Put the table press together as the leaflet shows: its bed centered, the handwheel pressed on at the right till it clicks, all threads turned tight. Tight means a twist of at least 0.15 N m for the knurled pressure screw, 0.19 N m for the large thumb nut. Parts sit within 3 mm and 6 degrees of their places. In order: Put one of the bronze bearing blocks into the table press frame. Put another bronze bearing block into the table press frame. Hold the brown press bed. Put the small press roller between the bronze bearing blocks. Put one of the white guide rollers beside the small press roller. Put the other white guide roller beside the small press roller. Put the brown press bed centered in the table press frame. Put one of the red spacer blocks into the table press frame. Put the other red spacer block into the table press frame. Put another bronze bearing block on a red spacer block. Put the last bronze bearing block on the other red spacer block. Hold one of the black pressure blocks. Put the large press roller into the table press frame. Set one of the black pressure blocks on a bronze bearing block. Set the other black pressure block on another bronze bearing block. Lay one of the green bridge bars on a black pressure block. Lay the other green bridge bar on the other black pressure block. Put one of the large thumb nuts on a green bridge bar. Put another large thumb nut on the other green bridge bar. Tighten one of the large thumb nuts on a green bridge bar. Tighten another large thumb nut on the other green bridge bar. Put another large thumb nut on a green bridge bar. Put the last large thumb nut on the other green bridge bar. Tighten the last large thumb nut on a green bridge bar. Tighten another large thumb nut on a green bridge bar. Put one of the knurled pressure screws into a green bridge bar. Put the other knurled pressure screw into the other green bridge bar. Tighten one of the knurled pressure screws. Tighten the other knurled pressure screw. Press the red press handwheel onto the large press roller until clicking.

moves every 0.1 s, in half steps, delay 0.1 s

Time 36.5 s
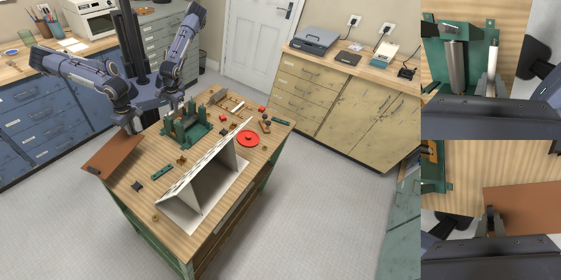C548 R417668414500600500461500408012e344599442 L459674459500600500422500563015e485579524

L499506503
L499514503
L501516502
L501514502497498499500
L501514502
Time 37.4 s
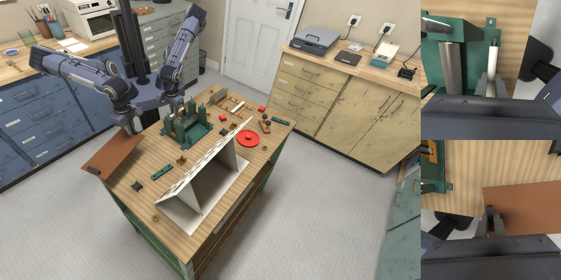C548 R417668414500600500461500408012e344599442 L459680459501600500422501562015e485580521

hold
hold
L501500502500500500511
hold
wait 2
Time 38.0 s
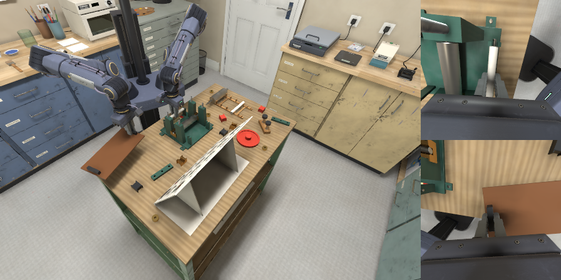C548 R417668414500600500461500408012e344599442 L459680459501600500422501562023e485580521

L499498503
hold
L499486503
L501464502
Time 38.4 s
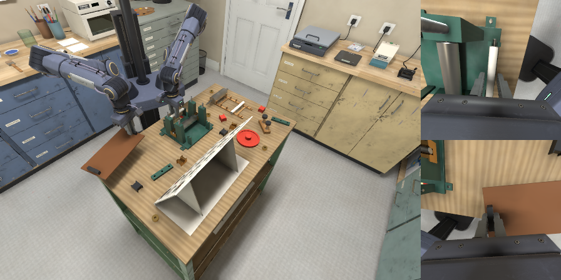C548 R417668414500600500461500408012e344599442 L459679459501600500422501562026e485580521

L502436504500500500514
L504414505
L515404508
L529404515
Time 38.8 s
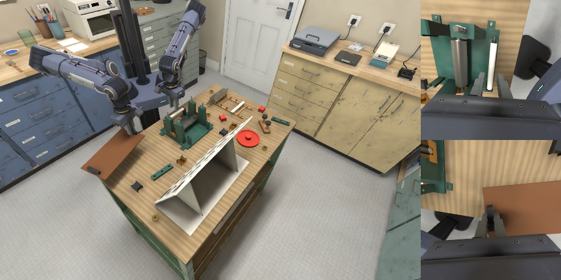C548 R417668414500600500461500408012e344599442 L460663460501600500422501562026e484576530

L551414522
L573438532
L587462538
L593484542
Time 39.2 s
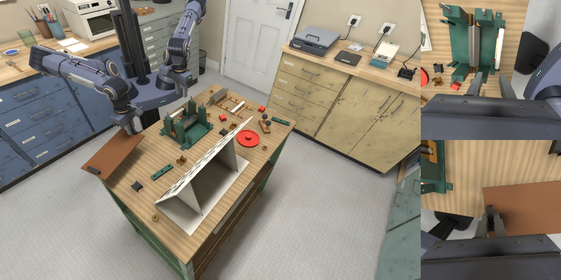C548 R417668414500600500461500408012e344599442 L475648466500600500422501562040e485573542

L596498543
L599508544
L599512544500500500500
L596512543
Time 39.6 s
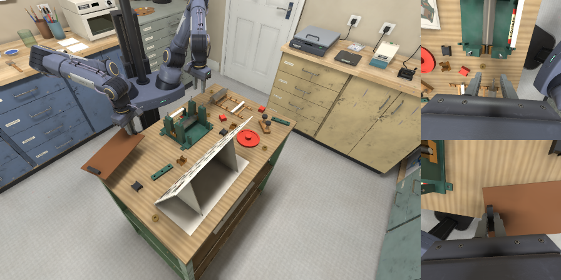C548 R417668414500600500461500408012e344599442 L496650474500600500422500563040e487572550

L596512543
L596512543
L596512543
L599512544
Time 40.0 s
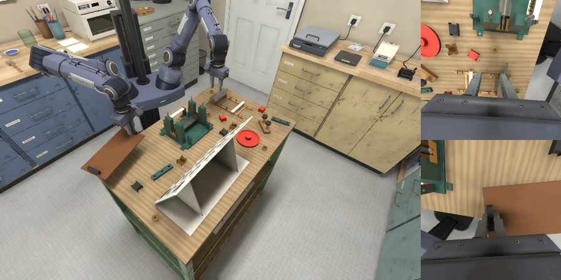C548 R417668414500600500461500408012e344599442 L518653483500600500422500562040e489573554

L595514541
L598520542
L592528540e536522496
L588538540
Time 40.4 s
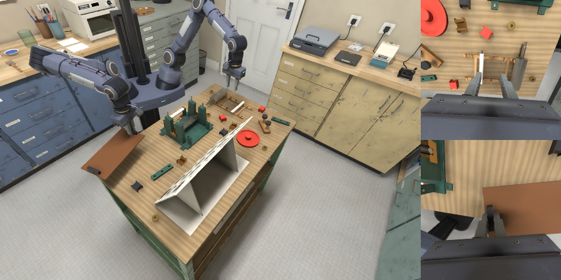C548 R417668414500600500461500408012e344599442 L539657492500600500422500563040e495577553

L574552534
L549568523
L526572512
L507556505
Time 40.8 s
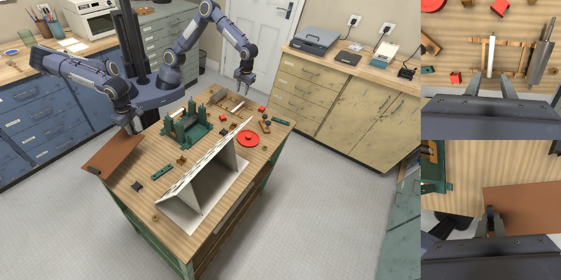C548 R417668414500600500461500408012e344599442 L551671497500600500422500562040e502582551

L499536503
hold
L498502501
hold
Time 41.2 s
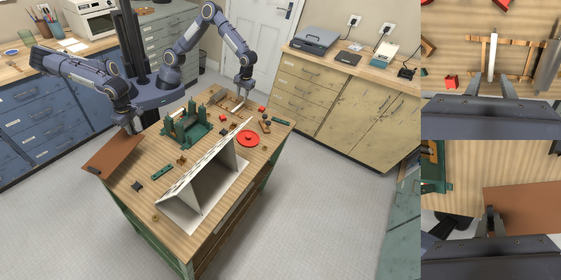C548 R417668414500600500461500408012e344599442 L551676497500600500422500562040e504584550

hold
L489516492
L482536480
L482548480
L486548485
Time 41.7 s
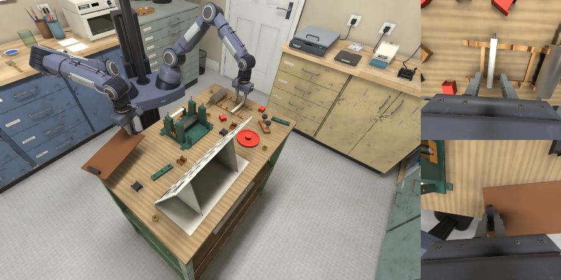C548 R417668414500600500461500408012e344599442 L548683494500600500422500562040e506586547

L490544494
L495536498500500500468
L498520501
L499508503
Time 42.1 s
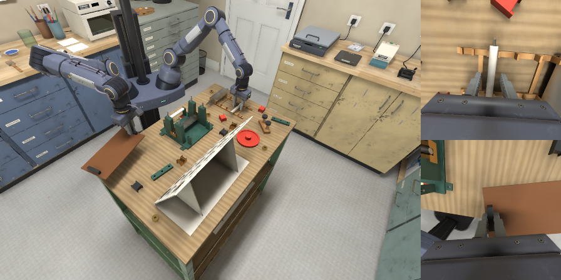C548 R417668414500600500461500408012e344599442 L547691492500600500422500562033e508588545

hold
hold
hold
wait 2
L498474501
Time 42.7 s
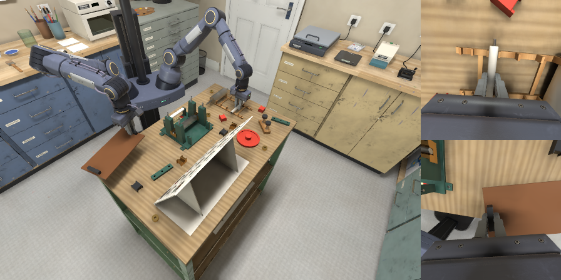C548 R417668414500600500461500408012e344599442 L547691493500600500422500562015e508588545

L494448496
L479432479
L463428460
L446436442
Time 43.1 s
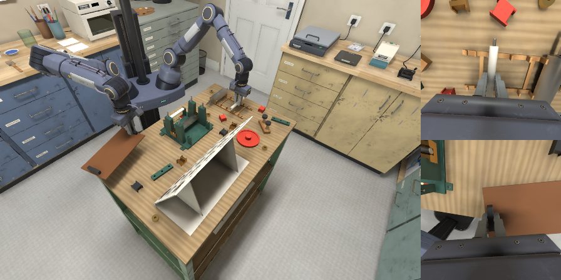C548 R417668414500600500461500408012e344599442 L543678488500600500422500562015e503584546

L434450432
L429462425
L431468425
L427470422
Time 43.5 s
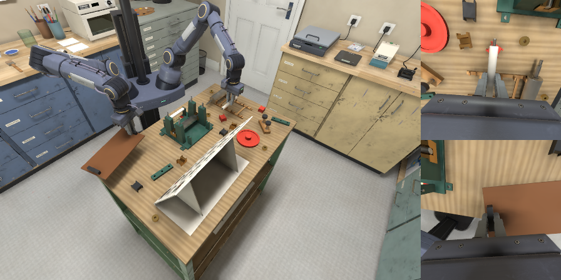C548 R417668414500600500461500408012e344599442 L529669472500600500422500562015e499582539

L427474422
L427474422
L427474422
L428476424
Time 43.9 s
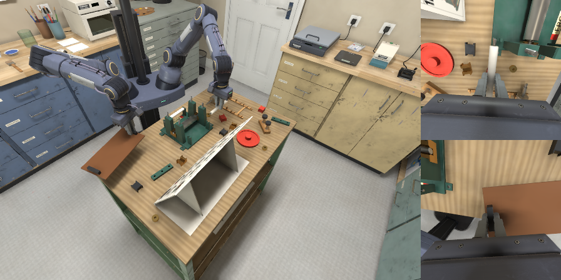C548 R417668414500600500461500408012e344599442 L513664455500600500422500562015e496583529

L428480424
L428490424
L430504427
L442530439
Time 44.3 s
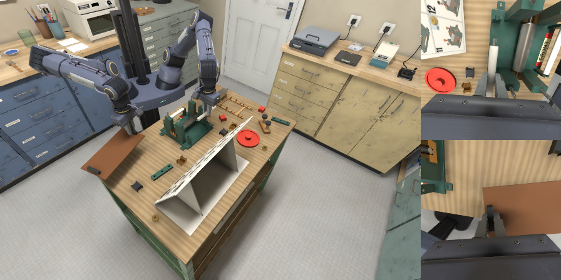C548 R417668414500600500461500408012e344599442 L498662438500600500422500562015e491587515

L460550459e495534453
L482554482
L495546498
L502526504
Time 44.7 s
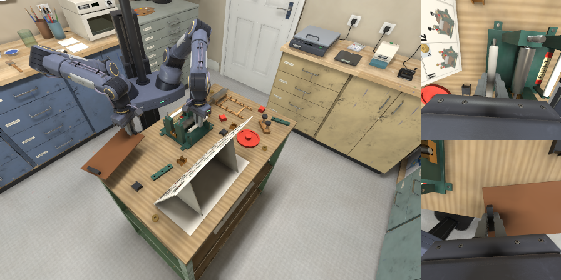C548 R417668414500600500461500408012e344599442 L492673433500600500422500562015e490592508

hold
hold
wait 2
L499506503
L499512503
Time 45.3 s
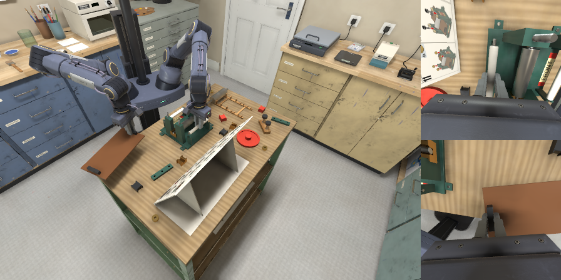C548 R417668414500600500461500408012e344599442 L492674433500600500422500562015e491593508

L501516502
L501514502
L499514503
L499510503
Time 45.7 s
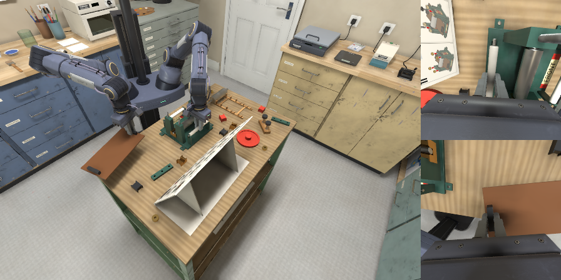C548 R417668414500600500461500408012e344599442 L492678433500600500422500562015e491594507

L499510503
L499510503
L499508503
hold
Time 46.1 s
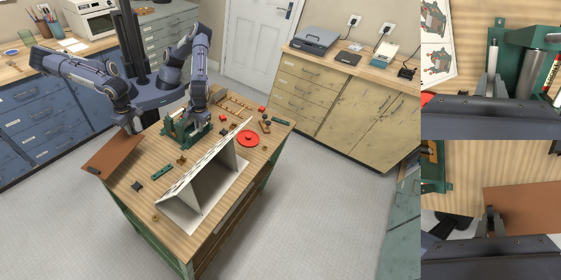C548 R417668414500600500461500408012e344599442 L492680433500600500422500562015e491595507

hold
L500498500500500500511
hold
L499498503
hold
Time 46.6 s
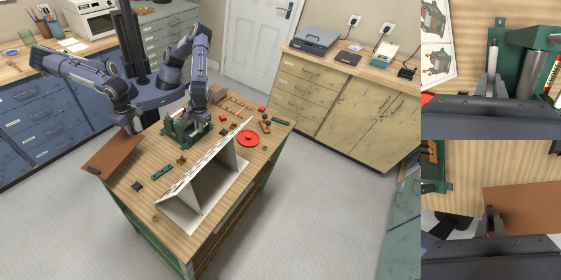C548 R417668414500600500461500408012e344599442 L492680433500600500422500562025e491595507

R502494504498498501500 L499494503
R508478512498490501500 L501476502
R516458524498478501500 L509456505500500500526
R528444544496468502500 L535456512
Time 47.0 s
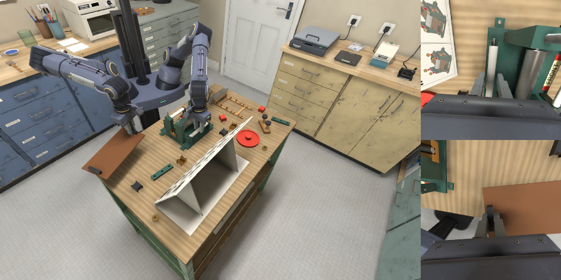C548 R418666416500600500466500406012e345597443 L492677433500600500422500562033e491593508

R540440561496460502500 L562466519
R552440571498454501500 L588478527500498500500
R552444572498454501500e537494498 L601484530
R551444575498454501500 L608490531
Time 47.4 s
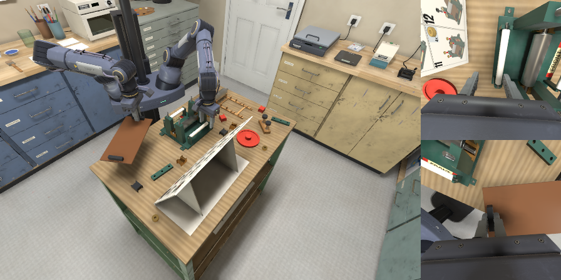C548 R427654428500600500497500400012e352594445 L507671437500600500421500562052e496593513

R551446575498454501500 L606492531500498500500
R554446576498454501500 L606494536
R555448578497454499500 L604494541
R556458580499454498500e561502502 L601496549499498498500
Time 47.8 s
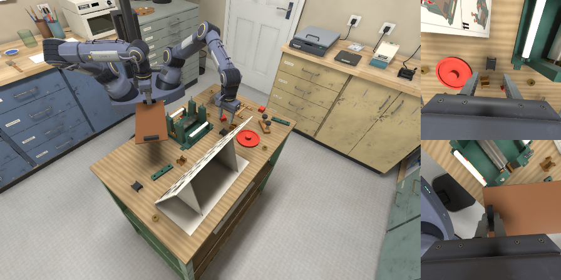C548 R439642445499600500531500405012e363592446 L531669443500600500421500561052e503598516

R553474579500454500500 L593494555
R547504571498458501500 L589494562
R539536559497460499500 L588494569500498500500
R524564537499460498500 L583494576
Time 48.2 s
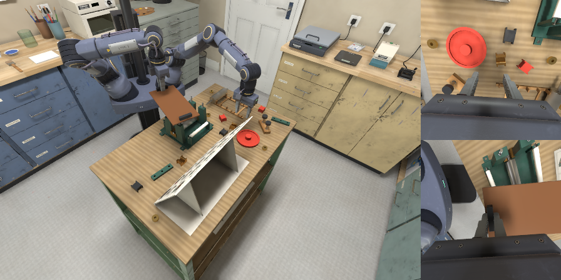C548 R451640460499600500561500421012e376594446 L551668455500600500420500560052e510600522

R511578519499462498500e516540473 L576494579
R501566506499476498500 L567494581501498497500
R498548501498490496500 L568494587
R498522501498498496500 L569498589500498500500
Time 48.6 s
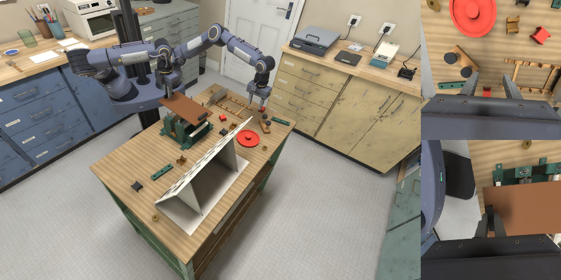C548 R453656464499600500578501437012e379601441 L568668472500600500419500559052e514601530

L566506586500498500500
L552520568500498500500
L537532549
L517540525
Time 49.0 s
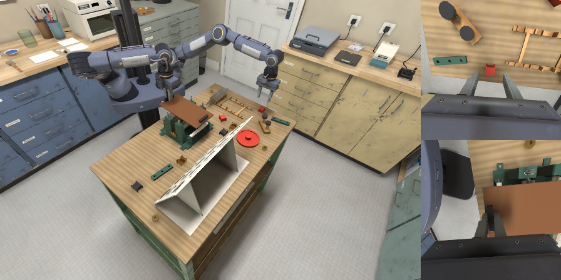C548 R454657464499600500578500437012e379601441 L582671488499600500419500558052e519606536

L504540509
R497498499498500496500 L496524502
L496506502
hold
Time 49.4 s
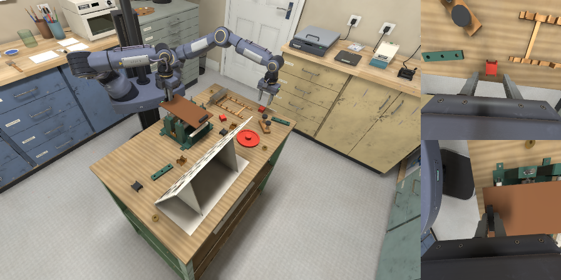C548 R454658464500600500578500437012e378601441 L583678491500600500419500558052e520607536

hold
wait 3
R497496499 L496496500
hold
hold
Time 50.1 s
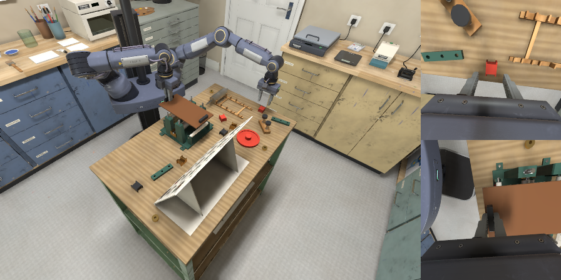C548 R453658464500600500578500437012e378601441 L583678490500600500419500558052e520607536

hold
R496520502 L496522500500498500500
R496542502 L496546500e511520504
R498558501501500497500 L496552500
R498558501 L496540502499500498467
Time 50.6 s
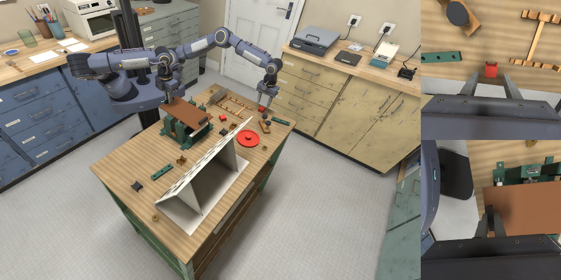C548 R453664464500600500578500437012e379604439 L583684490500600500418500557052e522610537

R496546500 L496524502
R496530502e506520490 L496508502
R498516501e505516493
R498512501e505508497
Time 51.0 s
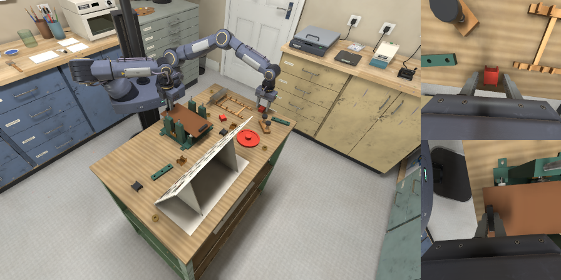C548 R453674464500600501578500437012e380608437 L583689490500600500418500557048e522610537

L498496501
hold
hold
hold
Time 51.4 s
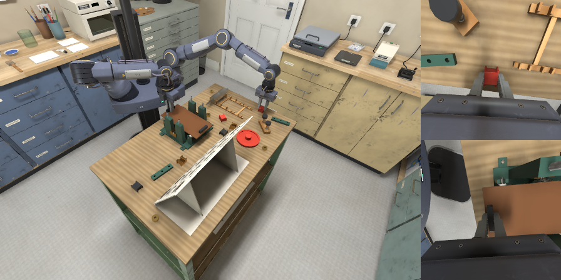C548 R453675464501600500578499437012e380608437 L583689490500600500418500557028e522610537

hold
R498500501501500502512
hold
hold
hold
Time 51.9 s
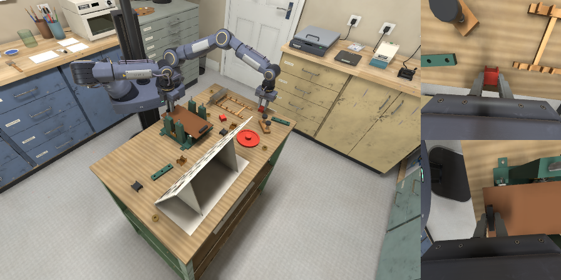C548 R453675464500600500578500437024e380608437 L583689490500600500418500557028e522610537

hold
hold
R496486500 L495484498500498500500
R495464498 L489464496500494500500
R486456485499504498500 L472446489500488500500
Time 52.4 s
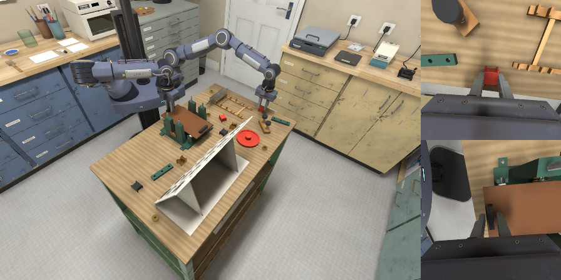C548 R453671464500600500578500437024e379607438 L582686490500600500417500556028e521609537

R468466462499510498500 L446444475500480500500
R451478435500514500500 L422444462502474499500
R439490418500518500500e427500491 L410448456502470499500
R434498412500520500500e424506490 L408452455500470500500
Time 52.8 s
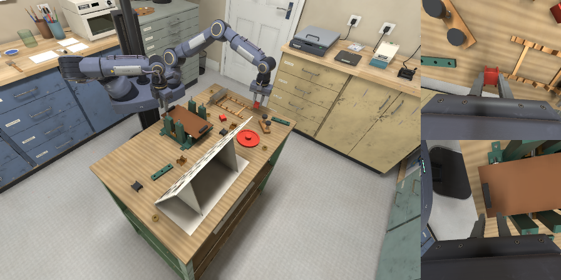C548 R444667451501600500571500430024e366604437 L567674482501600500408501540028e513597537

R434502412500518500500e429506494 L408456455499470503500
R433502410500518500500e433504499 L408456455499470503500
R433504410500520500500e439506503 L408458455501470502500
R435504411500520500500e444506504 L405456454500470500500
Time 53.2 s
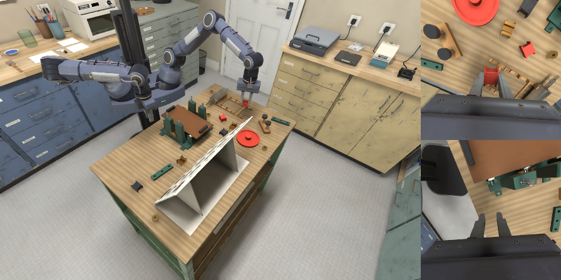C548 R430667432501600501560500420024e351605437 L548665473500600500402500518028e505588536

R437504415498518501500e453508503 L404458453500470500500
R447502430498514501500 L408458455500470500500
R459502446498512501500 L408458455500470500500
R474502468498508501500 L407456454500470500500
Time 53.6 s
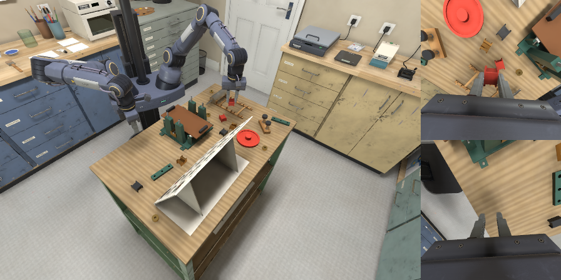C548 R418668416501600501551500414024e343606438 L527656463501600501400501495028e496582533

R489500487 L407458454498470501500
L407458454499470503500
R499498503500500500500 L408458455501470502500
R499498503 L407456454500468500500
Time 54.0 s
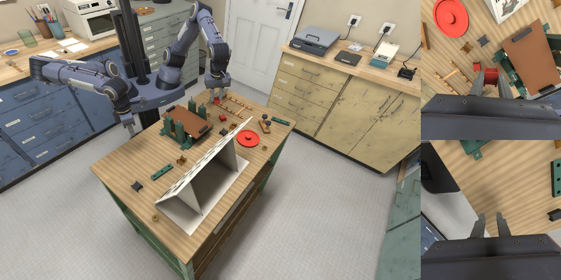C548 R417668414500600500550500413024e342606438 L507647452500600501404500473028e489579528

L408458455500470500500
L409458457500470500500
L407458454500470500500
L405464454498470501500
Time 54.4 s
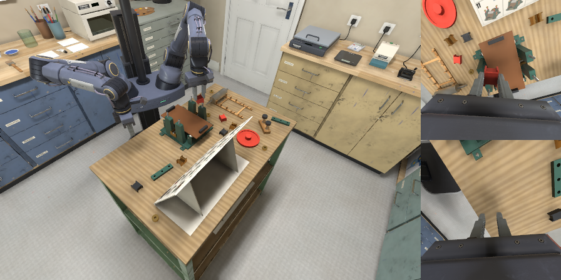C548 R417668414500600500550500413024e342606438 L487638442500600501413501452028e481578520

L405474454498470501500
L410494456500470500500
L417524460500470500500
L439556469498472501500
